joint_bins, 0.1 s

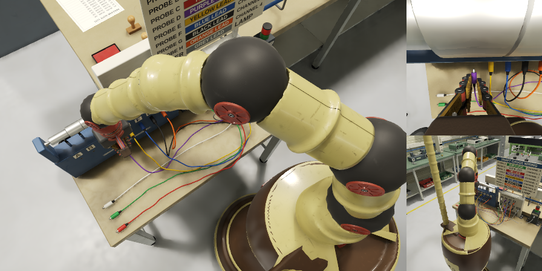R joints -35 24 33 81 -3 40 36, 555 350 127, 6 0 -100, 2 -100 0, 12. Torso joints 258. Camera 146 345 986, 32 -25 -92, -58 -81 2

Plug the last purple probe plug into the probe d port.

128 129 128 127 128 128 128 1 128
